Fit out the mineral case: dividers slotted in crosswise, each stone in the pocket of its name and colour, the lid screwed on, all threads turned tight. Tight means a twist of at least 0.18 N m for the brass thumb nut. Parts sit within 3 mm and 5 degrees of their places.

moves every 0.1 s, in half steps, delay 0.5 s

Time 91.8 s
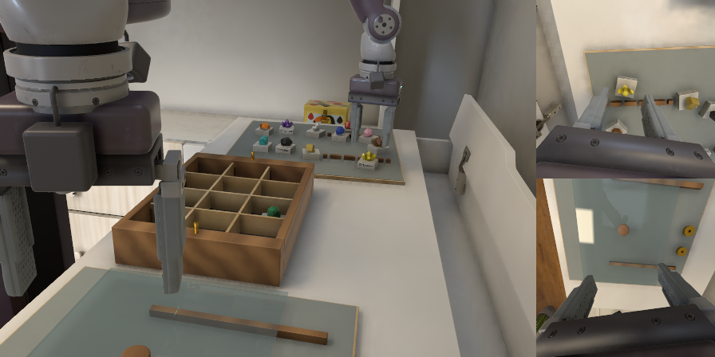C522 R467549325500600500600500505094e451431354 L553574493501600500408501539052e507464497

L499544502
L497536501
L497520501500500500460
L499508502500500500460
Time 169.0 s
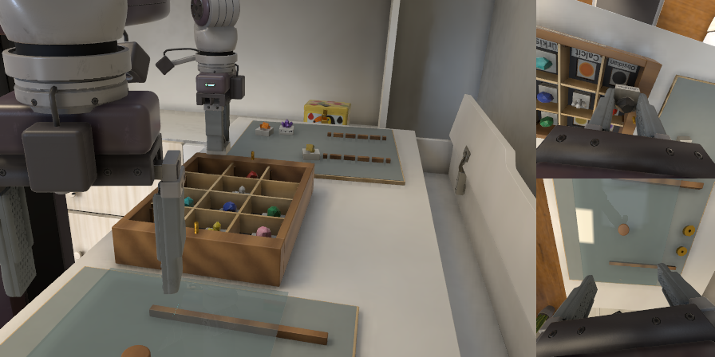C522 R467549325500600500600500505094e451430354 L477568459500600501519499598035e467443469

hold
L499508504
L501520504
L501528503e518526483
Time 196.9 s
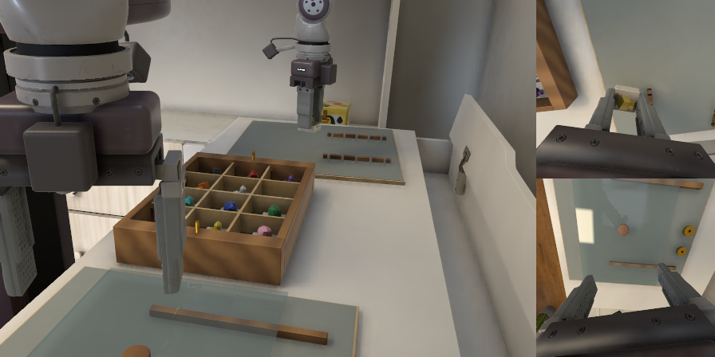C522 R468549325500600500600500505094e451431354 L521566492500600501562499579035e508440493

L481500448497574501500
L481500448500574500500
L481500448499574502500
L481500448497574501500
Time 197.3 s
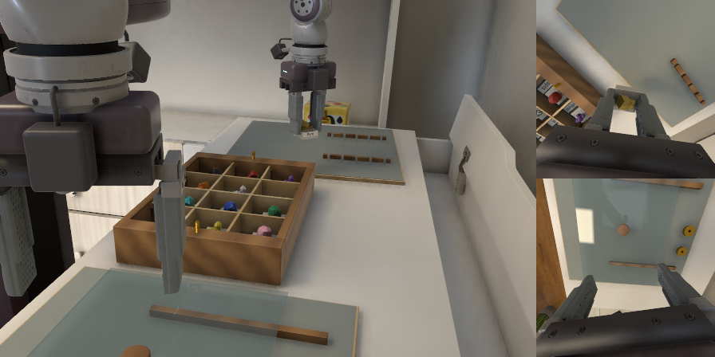C522 R467549325500600500600500505094e451431354 L518566479500600501595499532035e506440482

L482502450497574501500
L482500450497574501500
L483500448499574502500
L483500448499574502500
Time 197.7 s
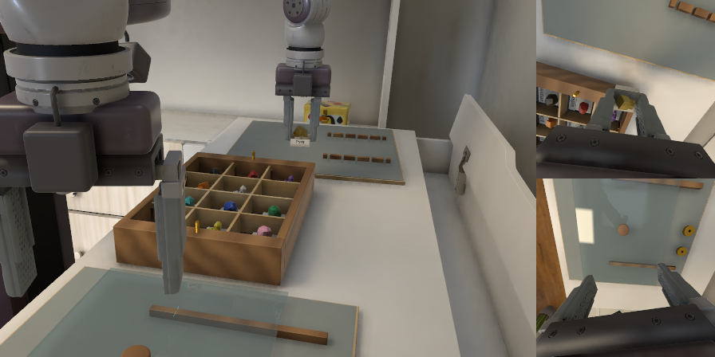C522 R467549325500600500600500505094e451431354 L515566467500600502597500476035e503440471

L484500446497574501500
L484498446498574499500
L485500449498574499500
L486504453500566500500
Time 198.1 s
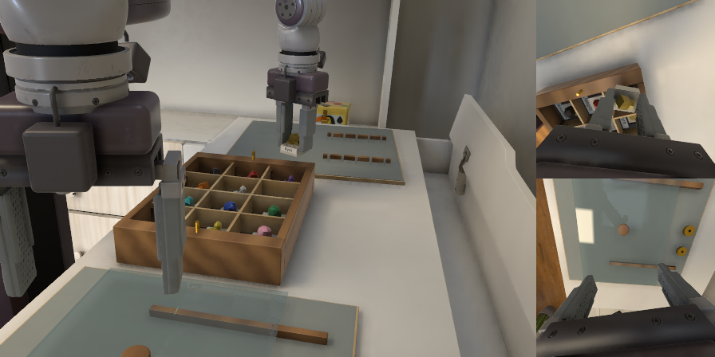C522 R467549325500600500600500505094e451431354 L511566455500600501569501427035e499440462

L488508458499558502500
L489510467497546501500
L493514477498534499500
L495516488500522500500
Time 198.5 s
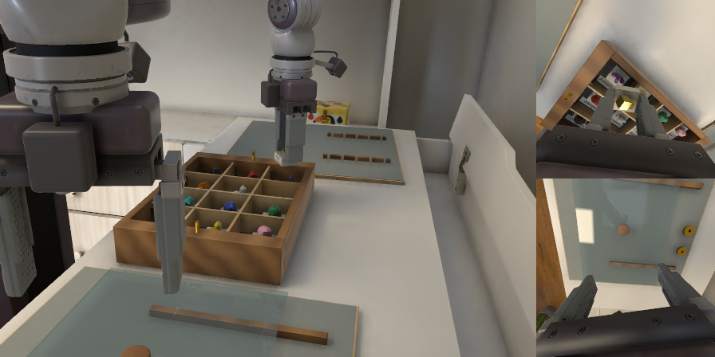C522 R467549325500600500600500505094e451430354 L508566442500600501519501402035e494442454

L497514495500512500500
L498510499498504499500
hold
hold
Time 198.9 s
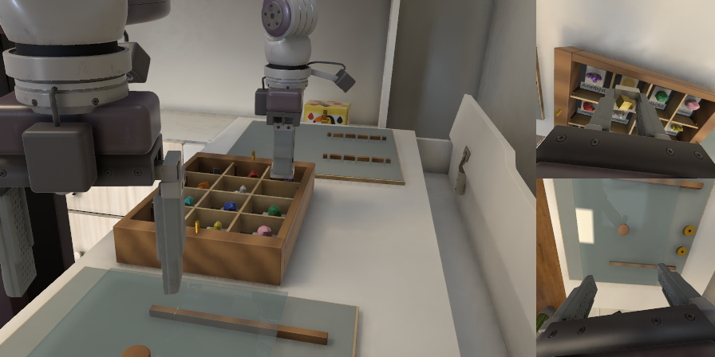C522 R467549325500600500600500505094e451430354 L506569434500600501483501402035e491445450

L499498502
hold
hold
L499510504
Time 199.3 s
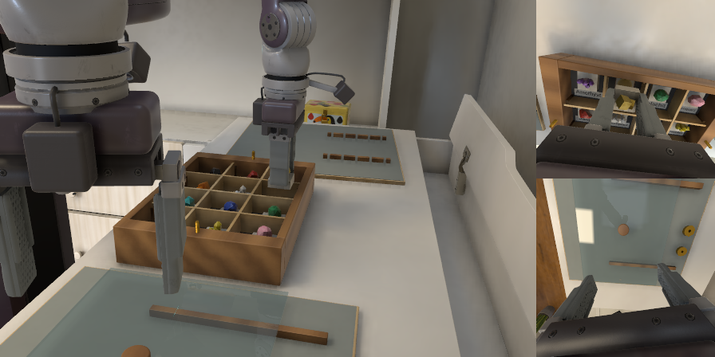C522 R467549325500600500600500505094e451430354 L506572433500600500477500403035e491448449

L499520504
L501528504
L499532504
L499526504
L499518502
L497514501
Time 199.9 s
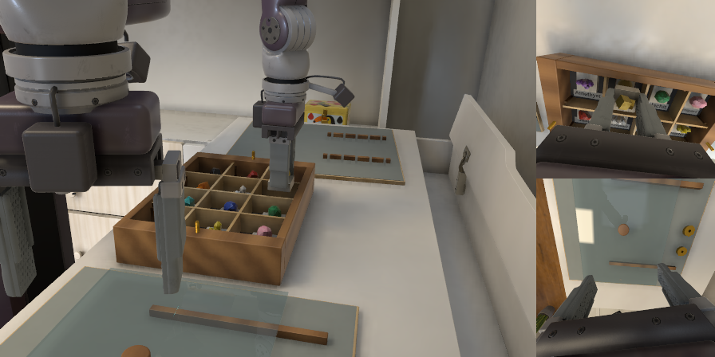C522 R467549325500600500600500505094e451430354 L506574434500600500477500403035e491450448

L497512501
L499508502
L499506502
L499502502
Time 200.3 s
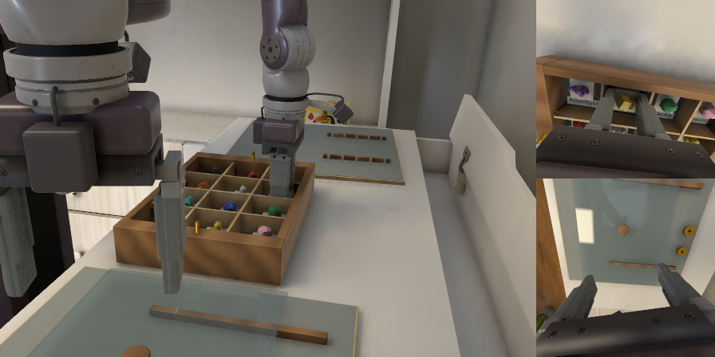C522 R467549325500600500600500505094e451430354 L506580434500600500477500403035e492456448

hold
hold
R499500504500494500460 L499500502500498500510
R499502508500484500460 L499496502500498500505
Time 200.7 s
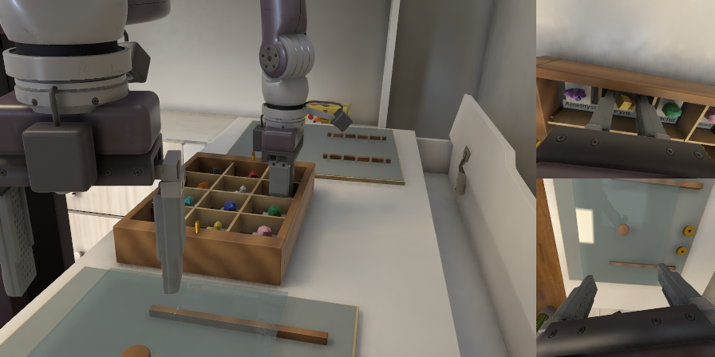C522 R467549325500600500600500505094e451430354 L506582434500600500477500403035e492458447

R501508515500472500460 L499474502
R502512521498458499485 L499446502
R500516527498444499500 L497430501
R500520532500436500500 L498426506500498500500
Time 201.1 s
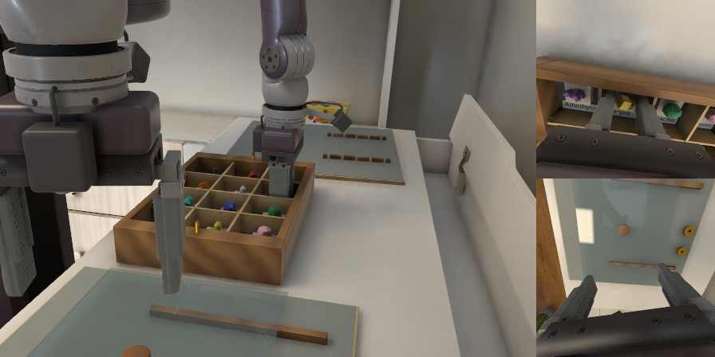C522 R467549326500600500600500506092e451431354 L506583434500600500478500402044e492458447

R500522534500432500500 L499444523500486500500
R502522534499430497500 L503468543500468500500
R503518530499436497500 L505484564502450501500
R500516527500446500500 L506492580502438501540
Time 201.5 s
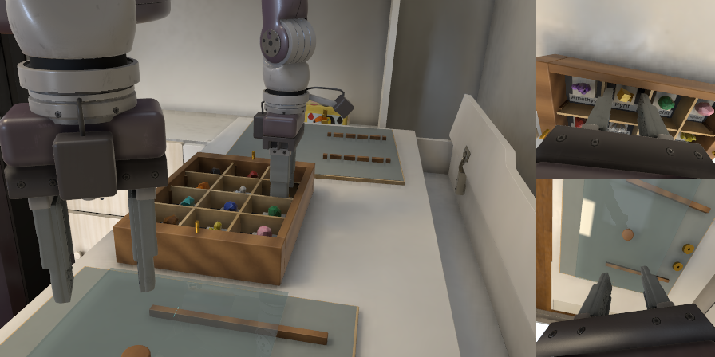C522 R468552329500600500593500537046e453432355 L506573434500600500478500402040e491449449

R500512521500456500500 L507494588500432500540
R501510517498464499500 L506496592500428500540
R500506513498476499500 L507498595500428500515
R499502508500486500500 L507498595500428500500
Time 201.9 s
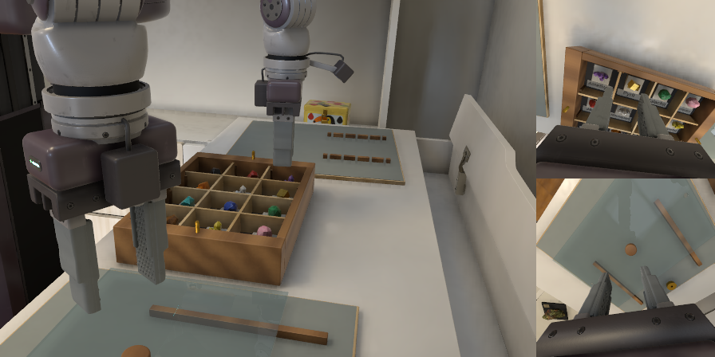C522 R469557336501600500563499577046e455435356 L506565442500600500501500400040e493440454

R499502504 L507498595500426500500
L506498594500426500500
R497500501 L506500594500428500500
L506500594502428501500
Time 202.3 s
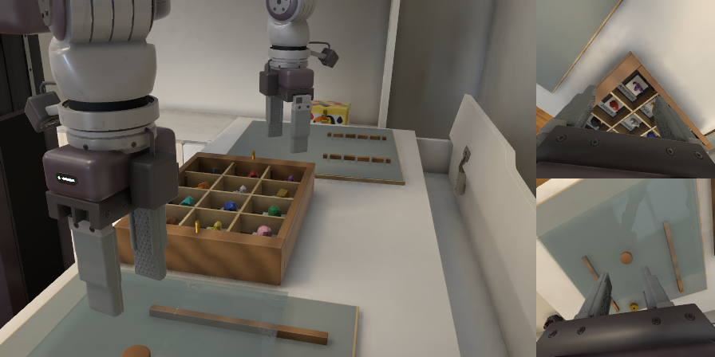C522 R469560340501600500540500592046e457436356 L508564462500600500551500414094e500438467

L507498595502426501500
L507498595500426500500
L507498595500428500500
L508498593503428499500
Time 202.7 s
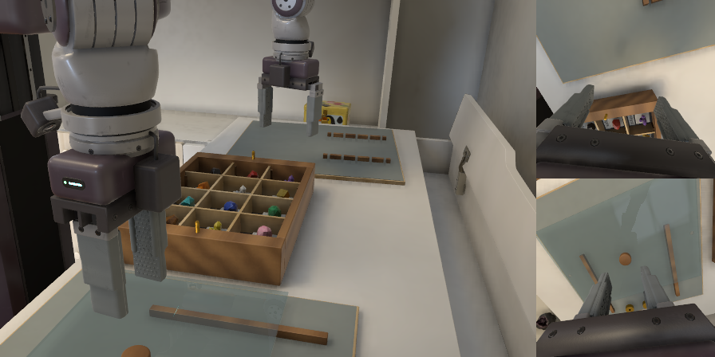C522 R469561340501600500537499593046e457437356 L510564482500600499589499454094e507437484

L509500589503430499500
L507500584502434501500
L505500575500442500500
L505500563500450500500
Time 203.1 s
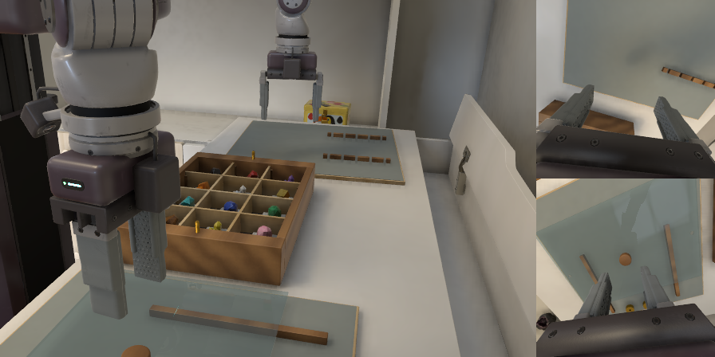C522 R469561340501600500537499593046e457437356 L512564503500600499600500509094e509437503

L503500549500462500500
L501498536500472500500
L500500525501480498500
L497500516501486498500
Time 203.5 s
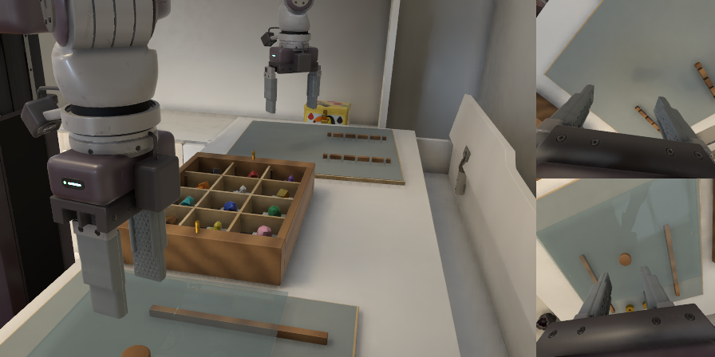C522 R469561340501600500537500593046e457437356 L514563521500600500583500555094e508437520

L498502508500492500500
L497502503500498500500
L497502501
Le483504495
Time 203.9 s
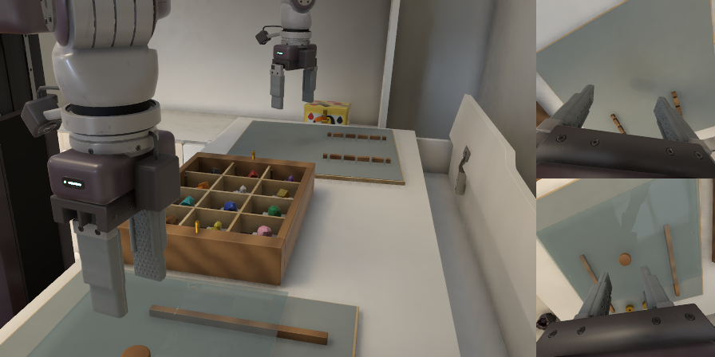C522 R469561340501600500537500593046e457437356 L515563530500600500568500573094e506437527

Le482504492
Le482502492
Le482502492
Le481502494
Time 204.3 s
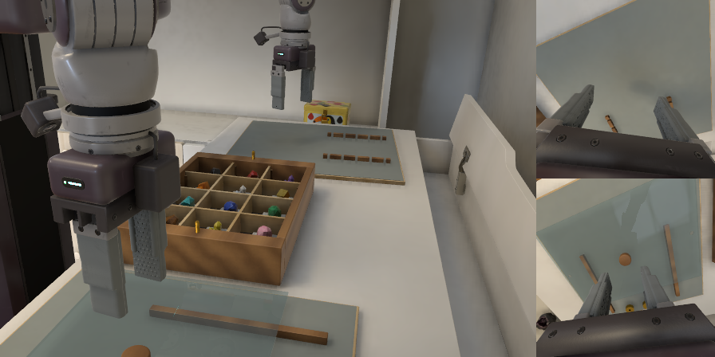C522 R469561340501600500537500593046e457437356 L515564531500600500566500575094e506437528

Le482502492
L498498499
Le482502492
Le482504492
Le481504494
Le481504494
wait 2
R497510501
R497526501
R496546501
R496560501499500502500
R495564503
R495558503
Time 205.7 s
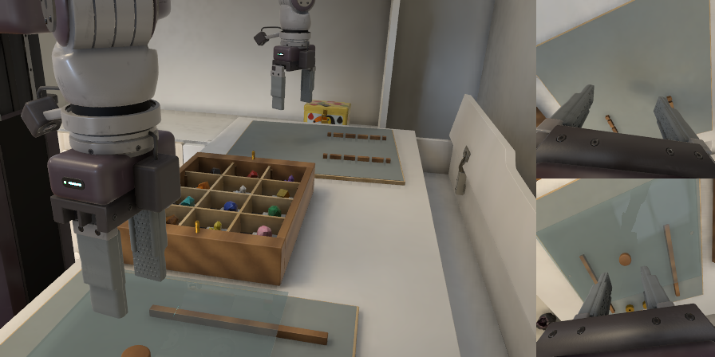C522 R469562340501600500537500593046e457438356 L515564531500600500566500575094e506437528

R497542501
R497524501500500500460
R497510501500500500460
R498500499498500499471
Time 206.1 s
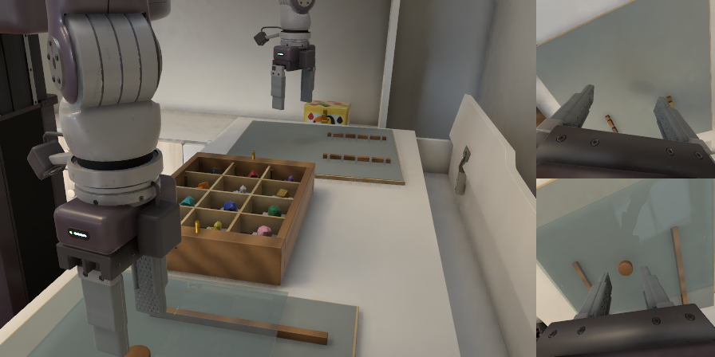C522 R468574340500600500537500593046e459449353 L515564531500600500566500575094e506437528

hold
R498496499
R498482499
R500460500
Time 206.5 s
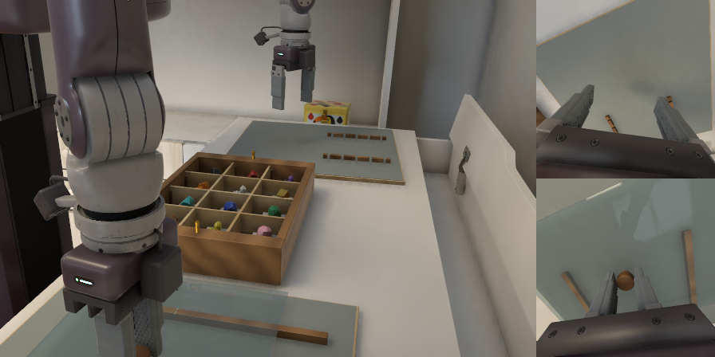C522 R468581340500600501537500593025e460456352 L515564531500600500566500575094e506437528

R499436502
R500422506
R504436533
R509464564
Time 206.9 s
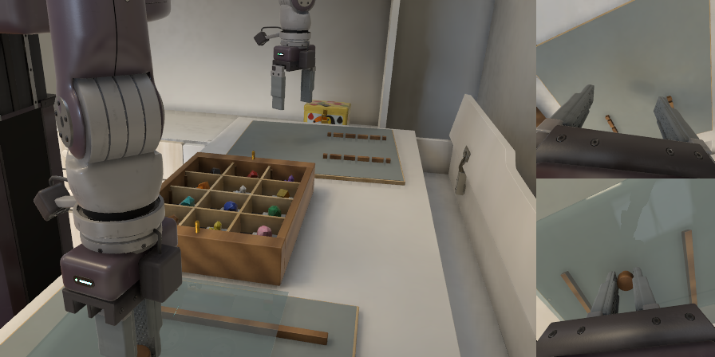C522 R468580340500600500537500593025e460454352 L515564531500600500566500575094e506437528

R515484591
R518492607501500498500e552488554 Le498500499
R517496617
R515498618502500501500
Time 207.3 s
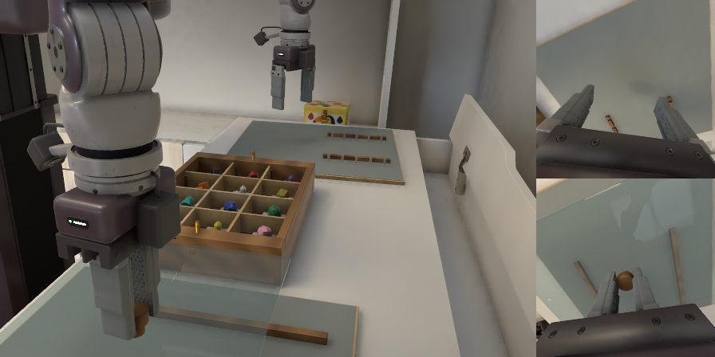C522 R469566343500600499538501593025e459441356 L515564531500600500566500575094e506437528

R515498616
R518496615
R515498616
R515498616
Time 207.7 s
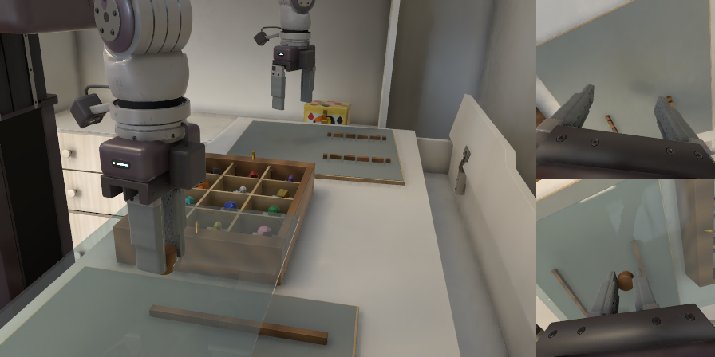C522 R473564365501600499538501592025e469438369 L515564531500600500566500575094e506437528

R518498615
R516498612503500499500
R516498608
R514496599
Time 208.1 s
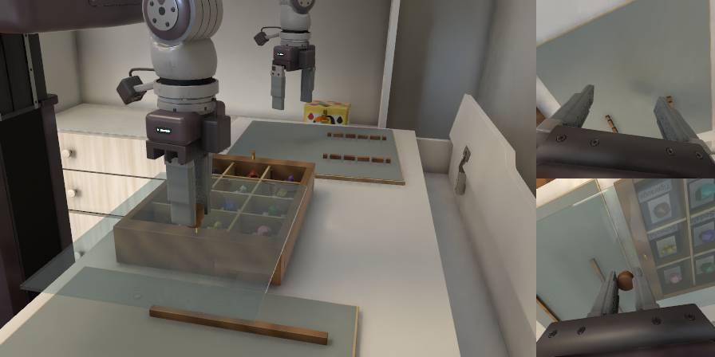C522 R477564390500600499539501592025e480438390 L515564531500600500566500575094e506437528

R512498580
R510500562
R504500539
R503502524
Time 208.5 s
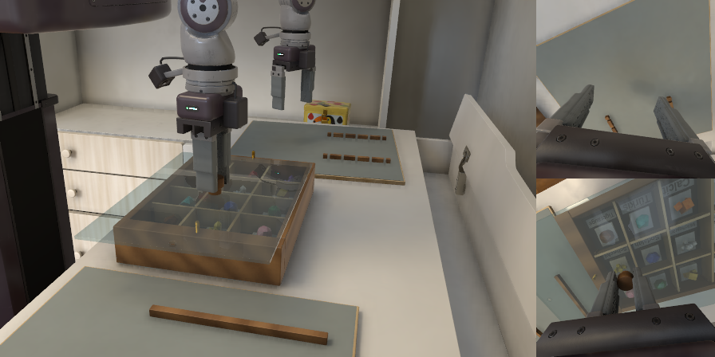C522 R481564414500600499539501592025e483438415 L515564531500600500566500575094e506437528

R501502511
R499502502
hold
hold
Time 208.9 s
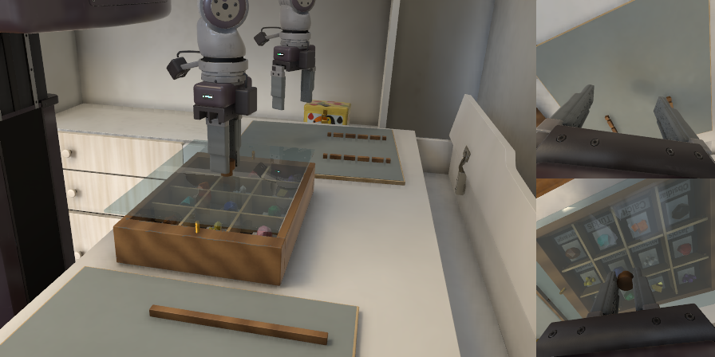C522 R483565429500600500539500592025e482438429 L515564531500600500566500575094e506437528

hold
hold
hold
R497496497
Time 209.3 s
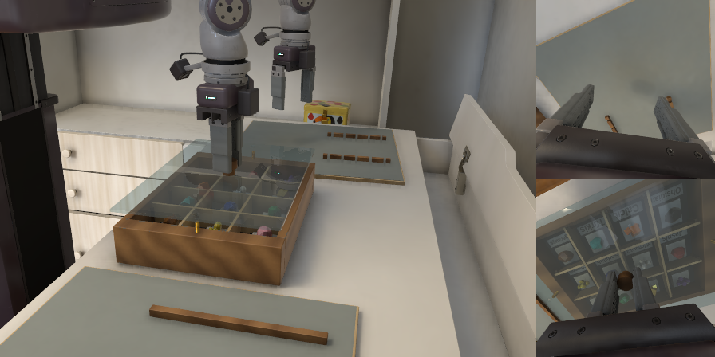C522 R484566430500600500539500592025e482439430 L515564531500600500566500575094e506437528

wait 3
R499498497
R500500500499500502500
R500502500
R500502500
R496502499
R496504499
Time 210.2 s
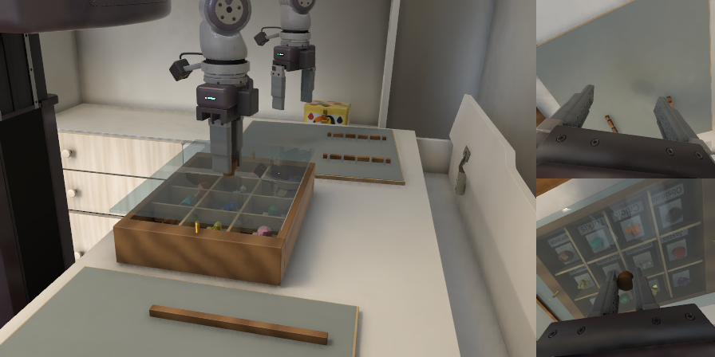C522 R484566430500600500539500592025e482439430 L515564531500600500566500575094e506437528

R499506497
R499508497
R498508499
R498508499
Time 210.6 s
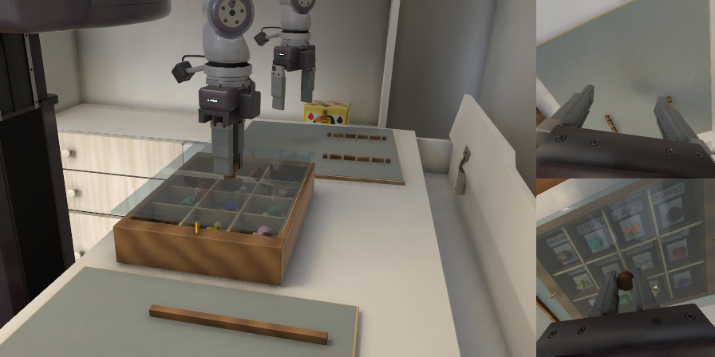C522 R484567430499600500539501592025e483440430 L515564531500600500566500575094e506437528

R496508499
R496506499
R498502499
hold
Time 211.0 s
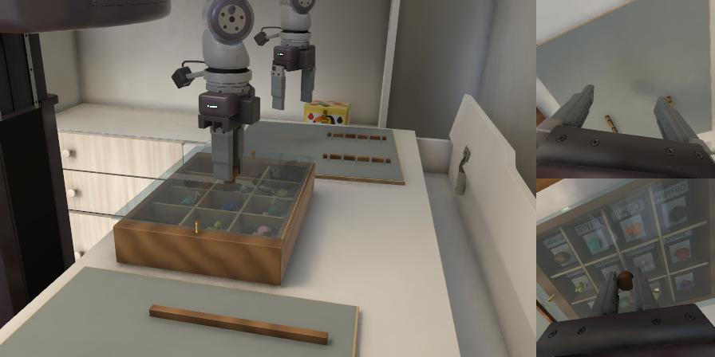C522 R484569430500600500539501592025e483443430 L515564531500600500566500575094e506437528

hold
R498502499500500500519
hold
hold
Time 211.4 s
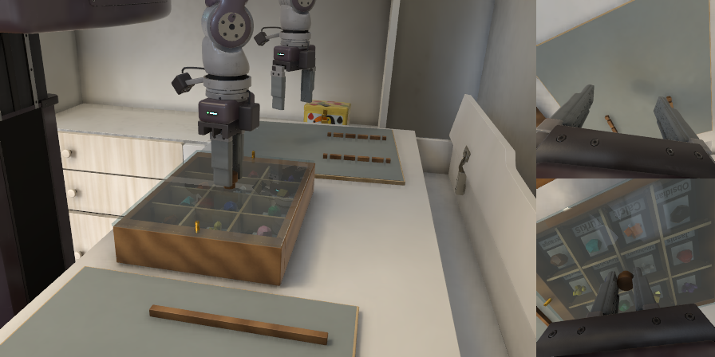C522 R484571430500600500538500592025e484444430 L515564531500600500566500575094e506437528

hold
R497494497
R497484497
R498478499
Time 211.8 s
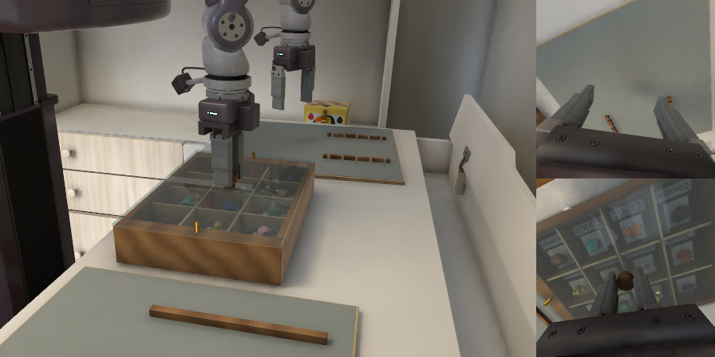C522 R484571430500600500538500592044e484445430 L515564531500600500566500575094e506437528

R498476499
R502476482500502500500
R512478449501504498500
R519484420501508498500
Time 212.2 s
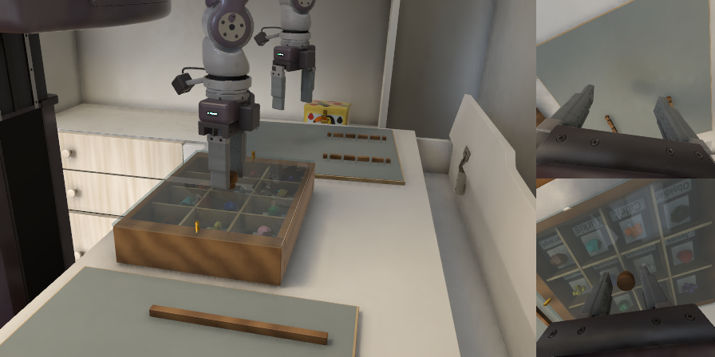C522 R484570430500600500538500592044e484443430 L515564531500600500566500575094e506437528

R524492399500510500500
R527498389500510500500
R528498385498510499500
R528498385498510499500e483506408 Le502500501
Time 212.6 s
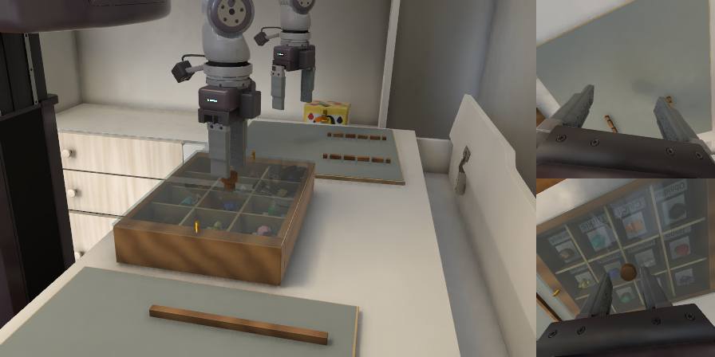C522 R485565425500600500540500592044e483439425 L515564531500600500566500575094e506437528

R530498388500510500500e479510414
R530498386500510500500e476512419 Le502502501
R531498384501510498500
R529500383498510499500
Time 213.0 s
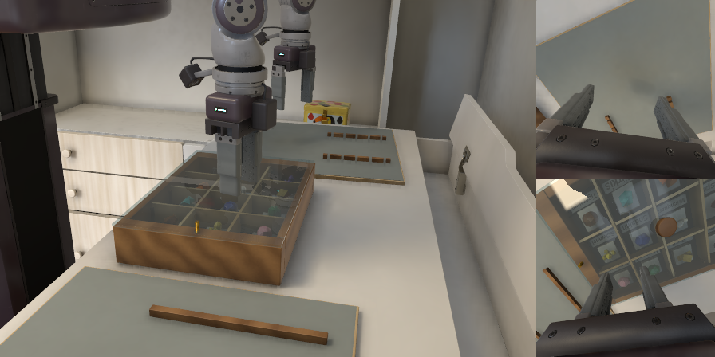C522 R491564402500600500547500589044e484438403 L515564531500600500566500575094e506437528

R528500385498510499500
R528502387498512499500
R528504387498510499500
R527508389498510499500
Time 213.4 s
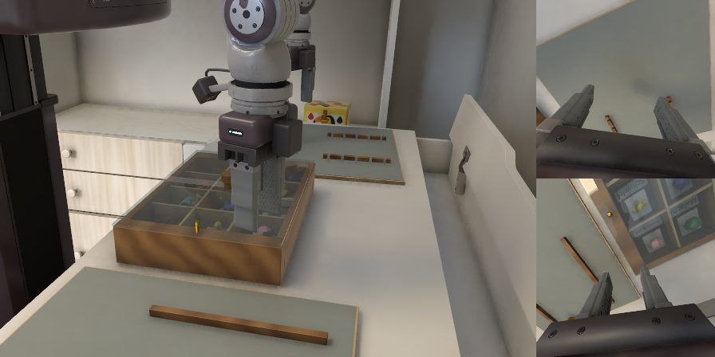C522 R498564377500600501553499585044e479440385 L515564531500600500566500575094e506437528

R525514397498510499500
R520524418498508499500
R513534445
R507536471498502499500
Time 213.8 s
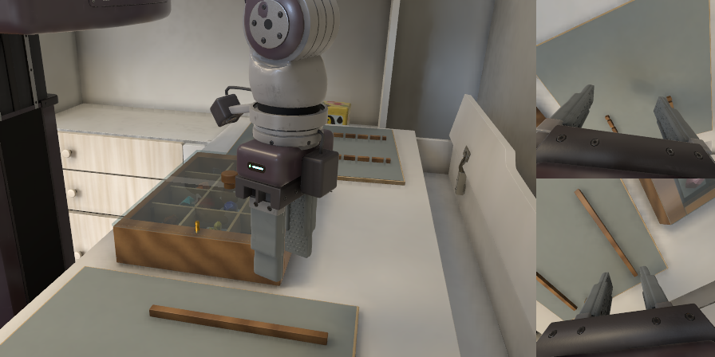C522 R504565352500600501560499580044e476447371 L515564531500600500566500575094e506437528

R503528490
R500518500
R500508500
R500502500
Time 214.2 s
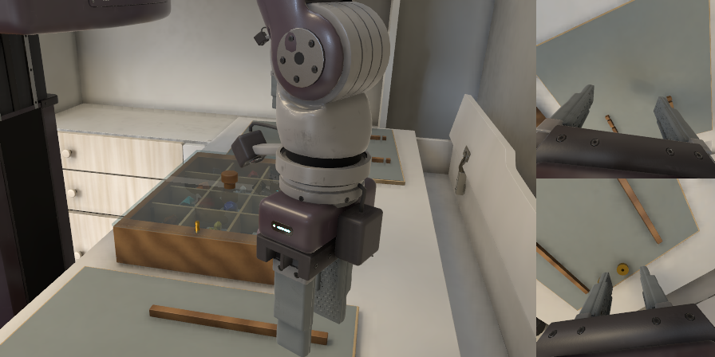C522 R508570334500600501564499577044e475459362 L515564531500600500566500575094e506437528

R499500502
hold
hold
hold
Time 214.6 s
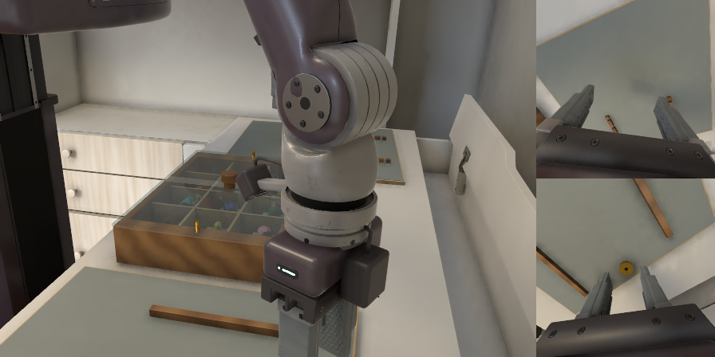C522 R509575333500600501564500577044e475464362 L515564531500600500566500575094e506437528

hold
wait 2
R497498501
hold
hold
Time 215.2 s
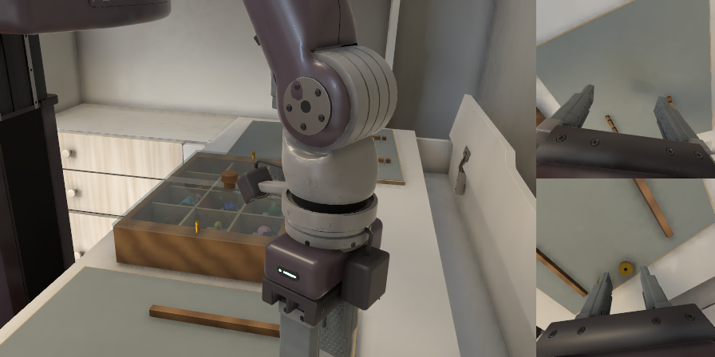C522 R509575333500600500564500577044e475464362 L515564531500600500566500575094e506437528

R499508502500504500500
R499520502500506500500
R498534499498506499500
R499544497498506499500
R498536499
R497522501501500498460
R497510501501500498460
R500500500500500500467
